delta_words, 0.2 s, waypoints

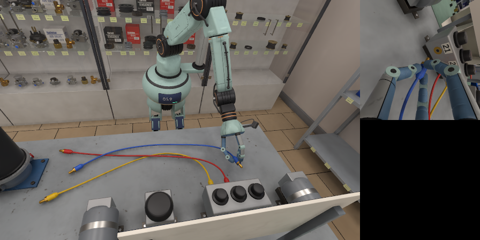R 265 558 397, 20 59 -78, -79 -38 -49, 14, tips 0 -5 144, 15 8 147, -14 18 148. Base. Camera 1480, 5 68 73, 100 -7 0

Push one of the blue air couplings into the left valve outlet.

R left 1 down 3 near 20 tipaway 1 cw 8 tipleft 1 close 14t500512493i500500500m516478489 B500500500
